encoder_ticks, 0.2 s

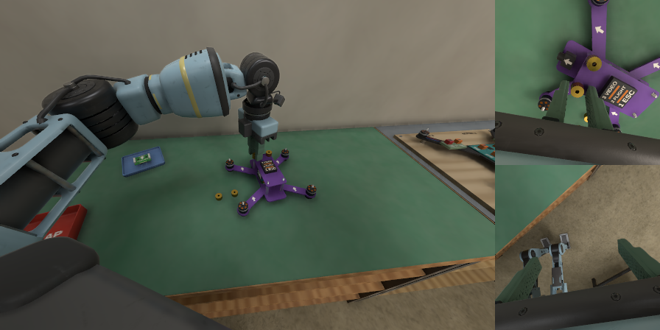R joints 27 122 29 122 128 -90 42, 365 -339 206, 0 0 -100, 0 -100 0, 110. L joints 128 25 -86 82 -85 97 -162, 577 126 76, 0 0 -100, -64 -77 0, 25. Torso joints 329. Base. Head 19 44. Camera 217 27 384, 68 24 -69, 33 -95 0
2351,3432,2382,3437,3506,1023,2527,110,3507,2337,1066,2986,1078,3148,200,25,329,0,0,2048,2264,2544

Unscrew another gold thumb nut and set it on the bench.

2351,3432,2382,3437,3506,1023,2527,110,3507,2337,1065,2986,1078,3148,200,14,329,0,0,2048,2264,2544
